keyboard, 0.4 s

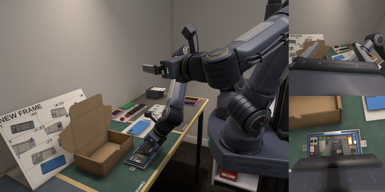R -16 512 776, -51 81 29, 49 0 87, 26. L 52 102 609, -49 7 87, 87 -10 49, 110. Camera 549, -1 32 95, 100 4 0

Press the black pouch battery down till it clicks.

R> a2 r12 w4 q1 x1
